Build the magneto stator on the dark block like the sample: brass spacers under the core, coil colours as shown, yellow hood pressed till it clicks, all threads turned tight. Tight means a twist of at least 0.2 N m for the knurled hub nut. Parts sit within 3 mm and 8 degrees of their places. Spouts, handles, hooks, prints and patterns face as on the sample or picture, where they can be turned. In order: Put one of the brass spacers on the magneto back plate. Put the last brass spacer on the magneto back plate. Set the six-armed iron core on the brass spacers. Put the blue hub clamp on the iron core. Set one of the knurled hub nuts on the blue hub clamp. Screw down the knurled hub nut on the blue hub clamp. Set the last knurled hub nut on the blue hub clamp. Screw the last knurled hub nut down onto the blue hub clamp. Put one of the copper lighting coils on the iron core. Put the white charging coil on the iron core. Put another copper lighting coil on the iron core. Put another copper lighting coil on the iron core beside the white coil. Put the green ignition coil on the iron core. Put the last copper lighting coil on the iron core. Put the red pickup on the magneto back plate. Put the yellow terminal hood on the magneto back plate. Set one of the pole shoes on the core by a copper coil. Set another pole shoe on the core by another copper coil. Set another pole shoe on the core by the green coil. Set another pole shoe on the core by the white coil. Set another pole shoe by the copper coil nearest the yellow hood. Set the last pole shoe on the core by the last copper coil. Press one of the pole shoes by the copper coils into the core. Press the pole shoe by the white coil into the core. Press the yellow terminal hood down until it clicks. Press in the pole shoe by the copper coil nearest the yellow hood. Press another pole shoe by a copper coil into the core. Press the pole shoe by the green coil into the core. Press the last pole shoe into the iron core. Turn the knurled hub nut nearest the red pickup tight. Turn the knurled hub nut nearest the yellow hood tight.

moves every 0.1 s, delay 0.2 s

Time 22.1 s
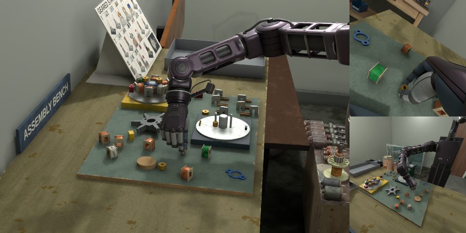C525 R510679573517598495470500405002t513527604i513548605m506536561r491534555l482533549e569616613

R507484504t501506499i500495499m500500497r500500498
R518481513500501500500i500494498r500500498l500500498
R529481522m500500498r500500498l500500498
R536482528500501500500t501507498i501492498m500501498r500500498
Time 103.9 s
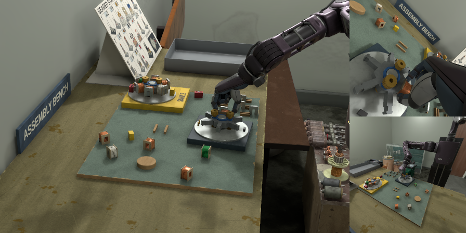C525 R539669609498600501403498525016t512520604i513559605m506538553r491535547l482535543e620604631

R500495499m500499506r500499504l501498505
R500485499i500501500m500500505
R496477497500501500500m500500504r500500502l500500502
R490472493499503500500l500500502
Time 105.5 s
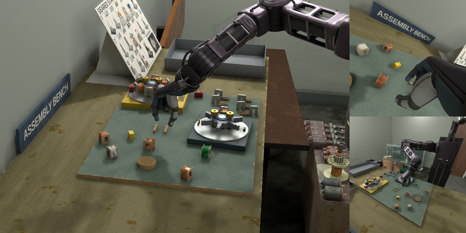C525 R493665583493599492426500568020t513516604i513562605m506536562r491534555l482533550e564600611

R455507474498514503500
R457507475498513503500
R464506479499511503500
R475506486499508502500
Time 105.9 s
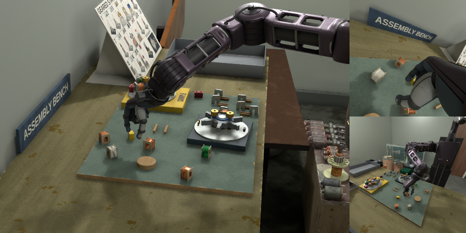C525 R477668573489599491439501579020t513516604i513562605m506536562r491534555l482533550e551603598

R486505492500505502500
R495503497
R499501499
R501500500
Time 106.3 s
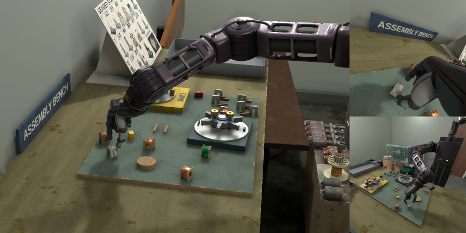C525 R467671568486599491448500585020t513516604i513562605m506536562r491534555l482533550e544608583

hold
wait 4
R502499499
hold
hold
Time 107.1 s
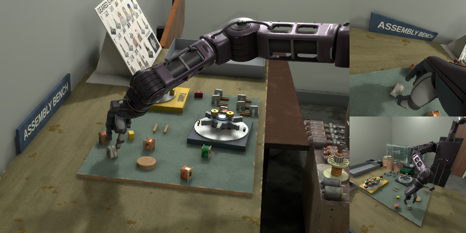C525 R467671568485598491448500585020t513516604i513562605m506536562r491534555l482533550e544609583

hold
R498504499
R495508499500501500500
R496511498
R498511498t500504500i500496500
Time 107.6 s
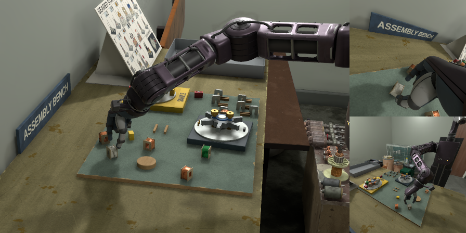C525 R467671568485598491448500585020t513516604i513562605m506536562r491534555l482533550e544609583

R501509499
R501507499i500496500
Rt500503500i500496500
Ri500496500
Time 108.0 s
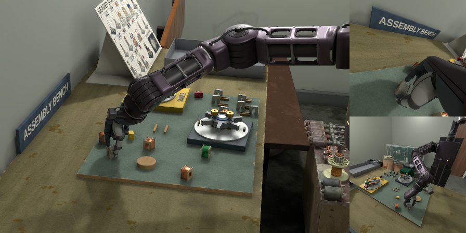C525 R466676568485598491448500586015t513519604i513559605m506536562r491534555l482533550e543613581

Rt500503500i500496500
Ri500496500
Rt499501500i500498500
Rt500507499i501493498m500500499r500500499l500500499
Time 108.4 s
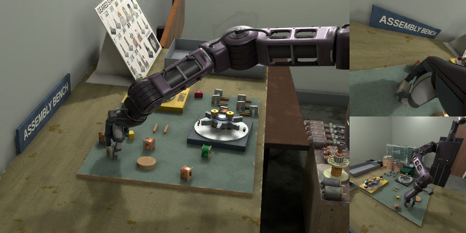C525 R466677568485598491448500586012t513521604i513556605m506536562r491534555l482533550e543613580

R501498499t501512497i502488496m500500497r500500497l501500498
R502490500500499500500t501514496i502487495
R506481501500497500500t501515496i502486496m500500497l501500498e504484513
R520479504500488500500m500500497r500500498l501500498
